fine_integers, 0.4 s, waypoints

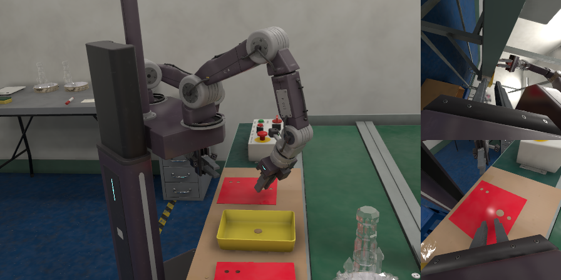R 151 -363 36, 0 58 -82, 100 0 0, 20. L 154 -105 1, -17 -99 -1, 1 -1 100, 22. Camera -670 -1304 661, 53 78 -35, 81 -58 -6
15099,-36321,3572,-18691,-18728,-5964,2001,15356,-10480,55,15801,-1275,-1418,2200

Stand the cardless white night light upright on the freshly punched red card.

13499,-40518,9748,-15974,-21547,-4508,2601,16065,-6451,98,15794,-1271,-1419,2200
